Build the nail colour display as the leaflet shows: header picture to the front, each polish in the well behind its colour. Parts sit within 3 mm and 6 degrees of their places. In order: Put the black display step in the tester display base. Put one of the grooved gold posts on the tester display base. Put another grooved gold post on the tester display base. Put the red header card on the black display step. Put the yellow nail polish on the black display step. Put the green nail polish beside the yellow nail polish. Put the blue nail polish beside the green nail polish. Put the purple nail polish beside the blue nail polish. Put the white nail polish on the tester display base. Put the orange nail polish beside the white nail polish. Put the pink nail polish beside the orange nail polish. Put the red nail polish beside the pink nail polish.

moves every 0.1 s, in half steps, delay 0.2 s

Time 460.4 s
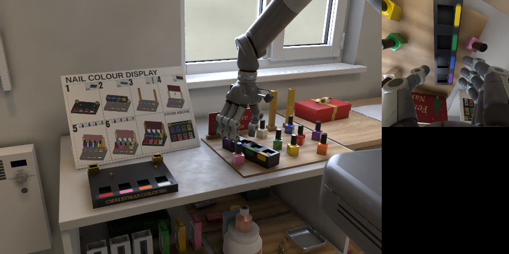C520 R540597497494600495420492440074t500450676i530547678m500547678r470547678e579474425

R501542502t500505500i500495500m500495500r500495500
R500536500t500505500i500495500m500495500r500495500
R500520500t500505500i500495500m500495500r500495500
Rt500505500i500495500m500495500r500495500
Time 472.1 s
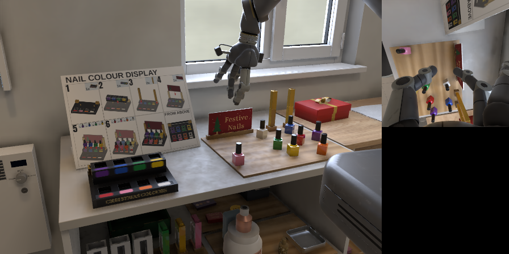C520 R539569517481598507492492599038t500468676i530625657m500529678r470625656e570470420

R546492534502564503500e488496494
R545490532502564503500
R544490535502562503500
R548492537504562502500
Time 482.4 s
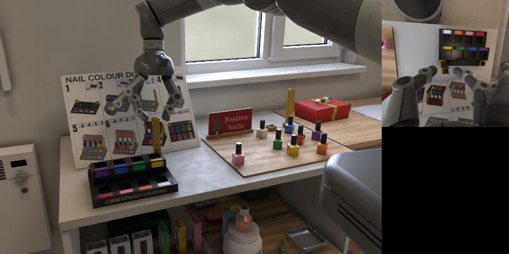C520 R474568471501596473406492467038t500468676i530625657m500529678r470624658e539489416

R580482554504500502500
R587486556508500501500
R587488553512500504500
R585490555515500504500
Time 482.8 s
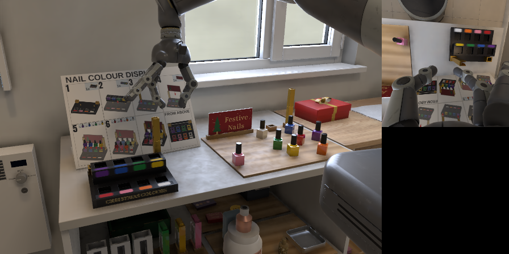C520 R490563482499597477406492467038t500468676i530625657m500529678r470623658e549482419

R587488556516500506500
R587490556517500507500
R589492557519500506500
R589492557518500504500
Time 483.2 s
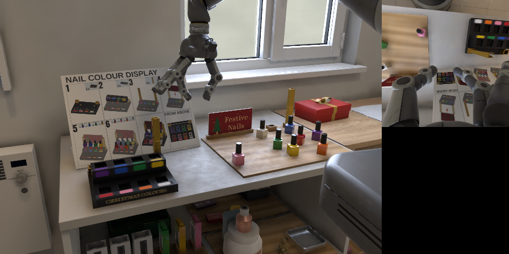C520 R509561494495599489407491466038t500468676i530625657m500529678r470623658e562472419

R585494555518500504500
R587496556519498506500
R588496555519498506500
R589496557519500506500
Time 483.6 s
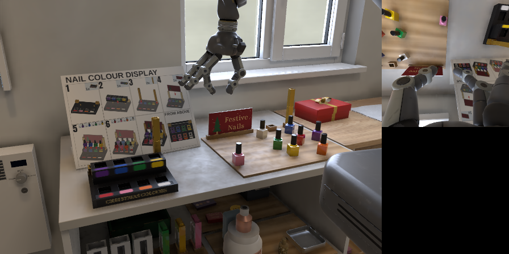C520 R529560507490600502407492464038t500468676i530625657m500529678r470623658e574466418

R587498556517500507500
R587500556517500507500
R587500556519500506500
R587502556520500508500
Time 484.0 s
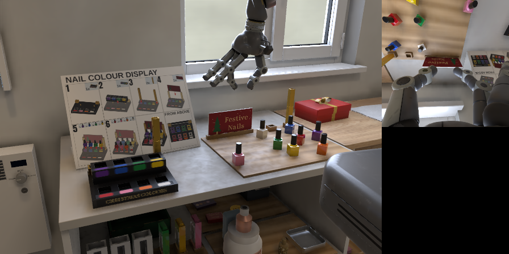C520 R548560520485598515408492463038t500468676i530625657m500529678r470623658e585464419

R585504555519500509500
R588504555517500507500
R587504556517500507500
R587506556517500507500
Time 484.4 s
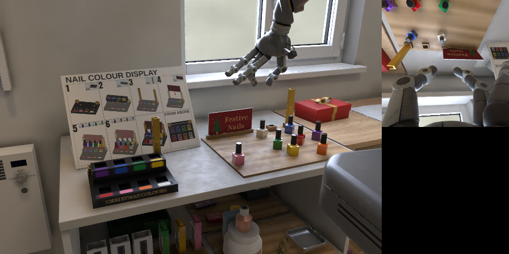C520 R567560533480594528408492461038t500468676i530625657m500529678r470623658e598466421

R587508556516500506500
R587510556512500504500
R581510555508500504500
R572512549
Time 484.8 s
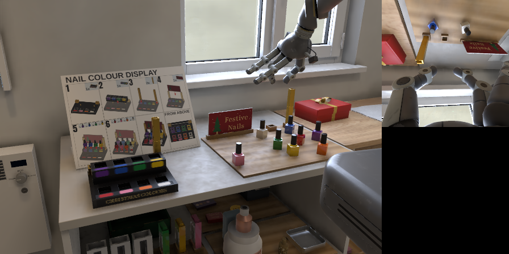C520 R586562546476589538409492460038t500468676i530625657m500529678r470623658e609473425

R546520531503500500500
R518528512
R501518502
hold
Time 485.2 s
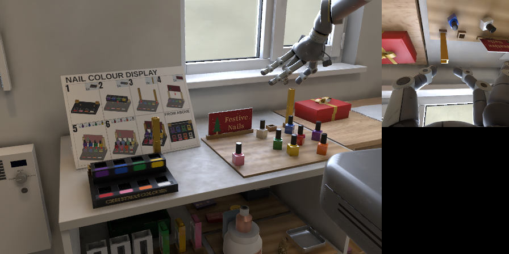C520 R597566554475588540409492460038t500468676i530625657m500529678r470623658e614483430

R500500500
hold
hold
hold
hold
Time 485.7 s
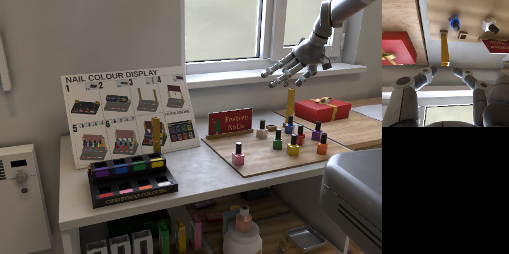C520 R597567554475588540409492460038t500468676i530625657m500529678r470623658e614483430

hold
R499514498t500505500m500495500
R499528498500502500500
R499536498t500505500m500494500
R500536500503500500500t500505500m500494500
R500534497t500505500m500494500
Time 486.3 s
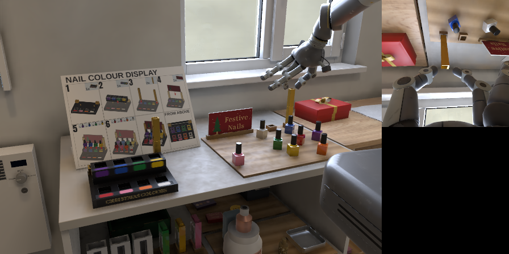C520 R597571553475588540408492461030t500472676i530625657m500525678r470623658e614485430

R500528497t500505500m500494500
R502516499t500505500m500494500
Rt500505500m500494500
Rt500504498m500493497r500501499
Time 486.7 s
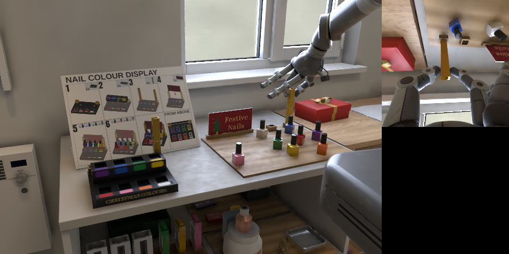C520 R597578553475588541408492460019t500477676i530625657m500519678r470623658e615486431

Rt500514494i500497503m500477489r500498502
Rt500524489i500493506m500463479r500494505
R500496500t500527487i500492506m500460477r500491507
R500482500i500492506r500491507
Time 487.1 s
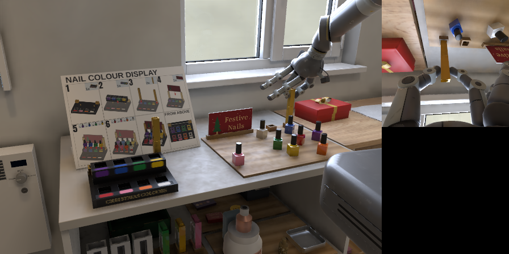C520 R597578553475588541408492460014t500479675i530624658m500516678r470622660e615486431

R500464500i500492506r500493505
R499448498i500492505r500497502
R496436498i500492505
R485422493i500492505r500501499e477462485
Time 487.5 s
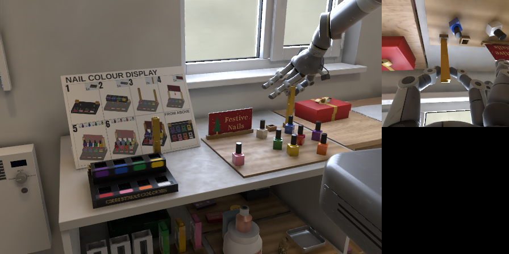C520 R597573553475588541408492461013t500480675i530614666m500516677r470608670e615483429

R468414486i500492505e471452479
R440428474i500492505e469446473
R420452464i500492504e466444470
R407476458
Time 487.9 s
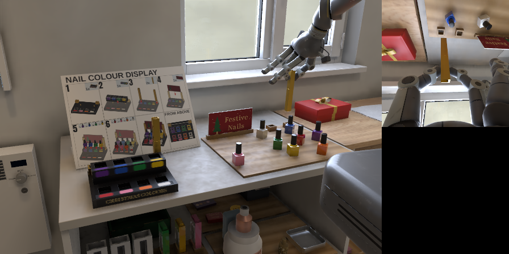C520 R592556551475587541408493460013t500480675i530604672m500516677r470604673e609473425

R404490455i500496502
R403496453i500496502
R403496453
R403498453
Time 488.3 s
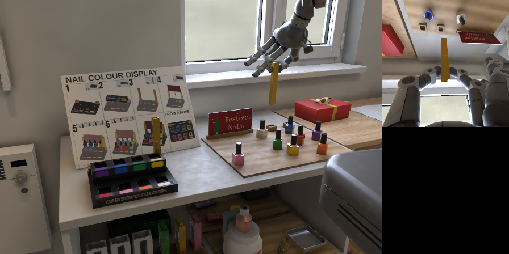C520 R571551541475588541408493461013t500480675i530597675m500516677r470603673e601462418

R403500453
R405500452
R405500450
R405498450
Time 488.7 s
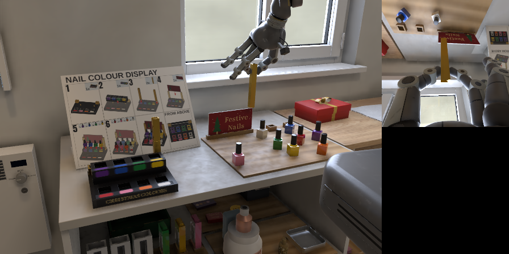C520 R550551531475588541408493461013t500480675i530595677m500516677r470603673e591456412

R405500450
R406502447497502500500
R406502447
R407502448500500500500
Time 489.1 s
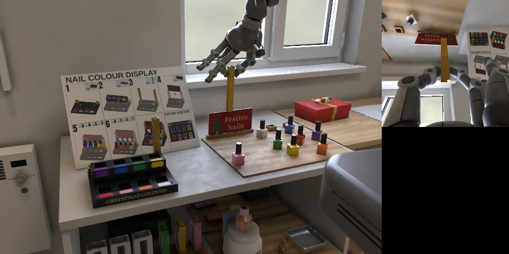C520 R529551519475588541408492461013t500480675i530595677m500516677r470603673e581452407

R407506446
R409506444
R408504443
R409506444
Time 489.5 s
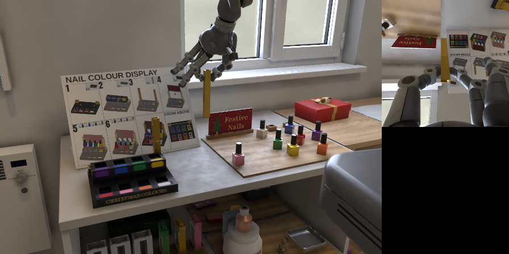C520 R508552507475588541408492461013t500480675i530595677m500516677r470603673e570451401

R408508443
R409508442
R411508440e442506467
R413508439e442508467
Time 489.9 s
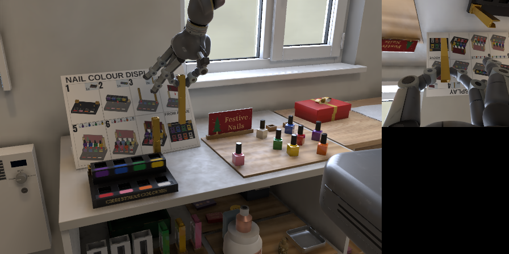C520 R487554494476588541408492461013t500480675i530595677m500516677r470603673e559451396

R411510440e449510473
R413510439e450514474
R414512438e449518473
R413512437e449520473
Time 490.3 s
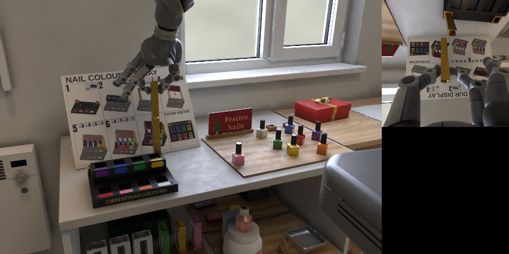C520 R468556481476588541408492461013t500480675i530594677m500516677r470603673e547454389

R414512438e450522474
R416512437e451524473
R418514436e450528472
R419514437e451530473
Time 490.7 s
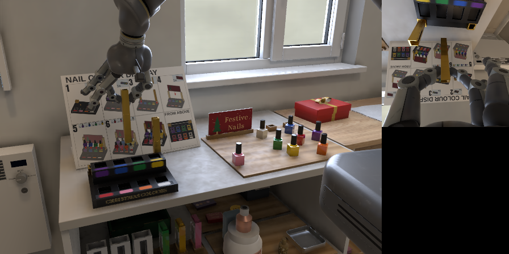C520 R448559467476588540408493461013t500480675i530594677m500516677r470603673e536459383

R426514444e457530477
R453522465501500502500e468524486
R481526484e482516496
R497516495e493506500
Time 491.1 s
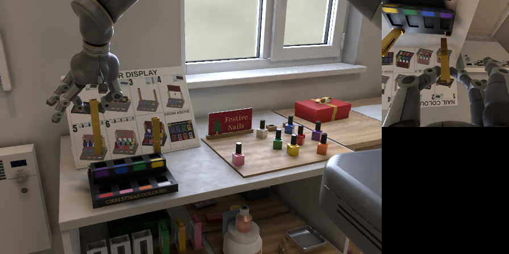C520 R431563454476588541408493461013t500480675i530595677m500516677r470603673e526465378

R500506497500500500500e498502501
hold
hold
hold
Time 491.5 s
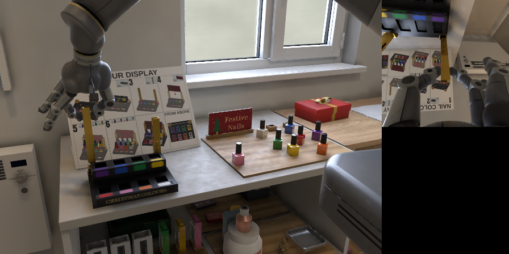C520 R430566453476588541408493462013t500480675i530594677m500516677r470603673e525466378

hold
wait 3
R503500498502500499500
R504504495
R501508494503500500500
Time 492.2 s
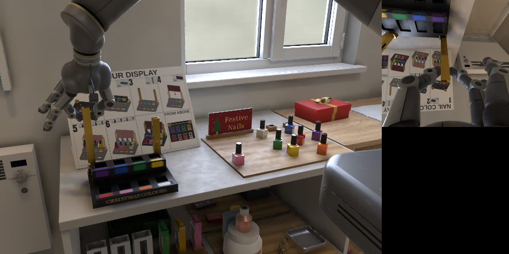C520 R430566453476588541408493462013t500480675i530594677m500516677r470603673e525466378

R502510499
R503514500
R501516502
R500522500
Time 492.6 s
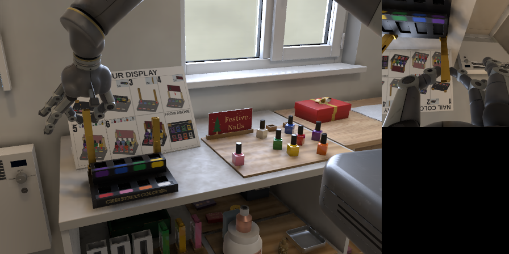C520 R431568452476587543408493462013t500480675i530594677m500516677r470603673e525466377

R500530500
R500534500
R500532500
R502526499
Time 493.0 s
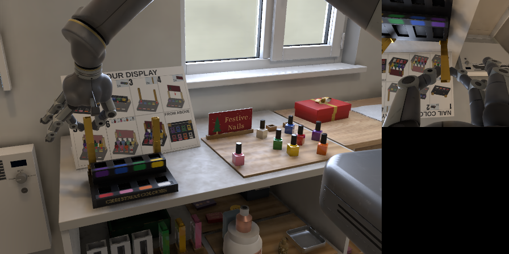C520 R431575452476587542408493462013t500480675i530594677m500516677r470603673e523469378

R502518499500500500500
hold
R500502500
hold
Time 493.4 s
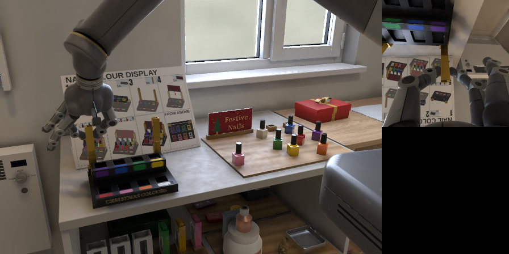C520 R431579452476587543408494462013t500480675i530594677m500516677r470603673e521471378

hold
Rt500515494m500465482r500505497
Rt500501503i500499500m500491498r500504497
Rt500466510i500497501m500525508r500499501
Rt500441505i500497501m500562505r500491504
Rt500441500i500497501m500564502r500485506
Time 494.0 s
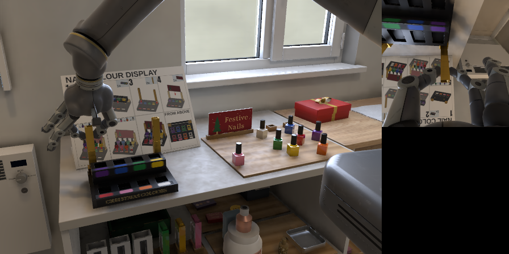C520 R431579452476587543408493462015t500477677i530594677m500516678r470606672e521471378

Rt500453493i500498501m500551494
Rm500525494
Rt500486495m500514495
Rt500492497
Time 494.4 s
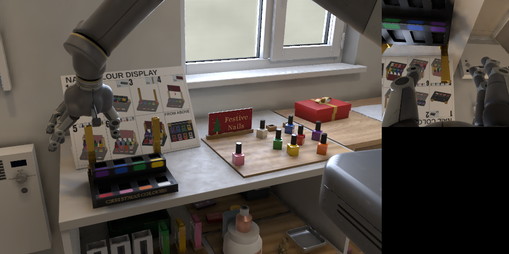C520 R431579452476587542408494462139t500418680i530591678m500581681r470591678e521471378

R500488500t500503498i500492500m500494499r500491500
R500466500t500509499i500488500m500489500r500488500
R510444507500502500500t500510499i500489500m500489500r500488500
R527428520t500509499i500490499m500490499r500489499
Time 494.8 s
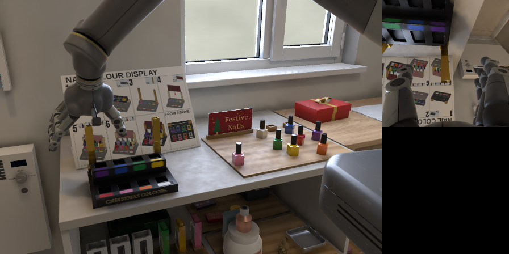C520 R431577452476587542408494462150t500412677i530586679m500585679r470585678e522469378

R549436538497508500500t500507499i500489499m500490499r500489499
R571462555493518497500t500507500i500489500m500489500r500488500
R581488565490526497500t500507500i500488500m500488500r500487500
R583498569488536496500t500507499i500487500m500488500r500487500
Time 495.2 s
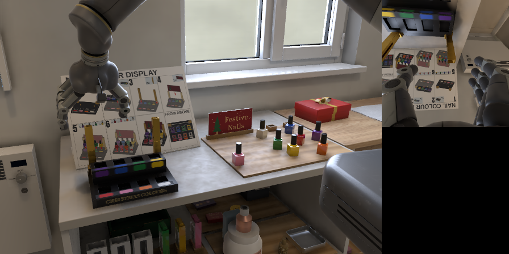C520 R438564458478588543406493467124t500423676i530571678m500571678r470570678e530462380

R584500570486544498500t500508499i500488500m500488500r500487500
R586502569486546500500t500508499i500488500m500488500r500487500
R586504569486546500500t500509500i500488500m500488500r500487500
R586506569484548502500t500510500i500488500m500488500r500488500
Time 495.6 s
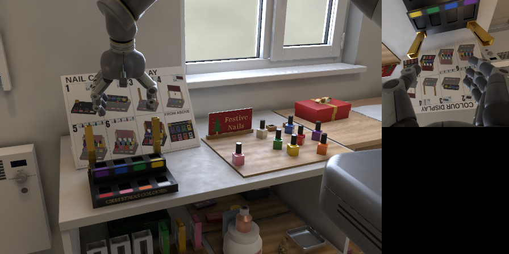C520 R457563474492592538400493496103t500431676i530557678m500557678r470555678e533464388

R584508570485548503500t500511500i500488500m500488500r500488500
R586510569486546505500t500512500i500488500m500488500r500488500
R586512569485546506500t500511500i500488500m500488500r500488500
R586514569486548508500t500512500i500488500m500488500r500488500
